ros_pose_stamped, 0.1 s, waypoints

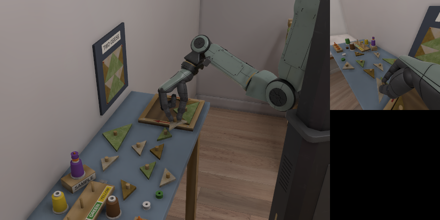R 289 328 929, -46 0 -89, 6 100 -2, 0, tips 20 42 149, 21 70 151, 8 53 84, -13 50 75. Base. Camera -757 566 1603, 84 -16 -52, -19 -98 -1
pose: {position: {x: 0.2891, y: 0.3277, z: 0.9286}, orientation: {x: -0.030, y: -0.972, z: 0.005, w: 0.234}}
gripper: {position: 0.0000}
thumb: {thumb_x: 0.0196, thumb_y: 0.0424, thumb_z: 0.1488}
index: {index_x: 0.0213, index_y: 0.0701, index_z: 0.1507}
middle: {middle_x: 0.0083, middle_y: 0.0529, middle_z: 0.0835}
ring: {ring_x: -0.0135, ring_y: 0.0496, ring_z: 0.0746}
base: {forward: 0.0000, left: 0.0000, turn_left: 0.000}

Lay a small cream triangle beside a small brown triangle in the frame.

pose: {position: {x: 0.3119, y: 0.3302, z: 0.9274}, orientation: {x: -0.173, y: -0.957, z: -0.032, w: 0.232}}
gripper: {position: 0.0002}
thumb: {thumb_x: 0.0196, thumb_y: 0.0461, thumb_z: 0.1482}
index: {index_x: 0.0215, index_y: 0.0665, index_z: 0.1497}
middle: {middle_x: 0.0082, middle_y: 0.0528, middle_z: 0.0843}
ring: {ring_x: -0.0135, ring_y: 0.0492, ring_z: 0.0749}
base: {forward: 0.0000, left: 0.0000, turn_left: 0.001}
